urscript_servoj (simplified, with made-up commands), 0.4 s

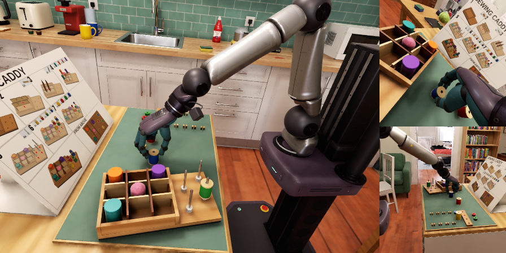R joints 0 18 11 105 -10 20 8, 566 105 898, 0 0 -100, 98 18 0, 26, tips 15 25 125, 24 66 126, 7 65 125, -10 41 66, -22 40 59. Torso joints 545. Base. Camera 551 626 1310, -13 -84 -52, -99 10 10
servoj([-0.0080, 0.3139, 0.1958, 1.8301, -0.1667, 0.3575, 0.1346])
rq_move(186)
set_thumb([0.015, 0.025, 0.125])
set_index([0.024, 0.066, 0.126])
set_middle([0.007, 0.065, 0.125])
set_ring([-0.010, 0.041, 0.066])
set_little([-0.022, 0.040, 0.059])
set_torso([0.545])
set_base([0.000, 0.000, 0.0000])

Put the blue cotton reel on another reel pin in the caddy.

servoj([-0.0043, 0.3086, 0.1996, 1.8248, -0.1627, 0.3683, 0.1303])
rq_move(231)
set_thumb([0.015, 0.035, 0.122])
set_index([0.023, 0.060, 0.125])
set_middle([0.007, 0.063, 0.124])
set_ring([-0.010, 0.041, 0.063])
set_little([-0.021, 0.040, 0.056])
set_base([0.000, 0.000, 0.0003])
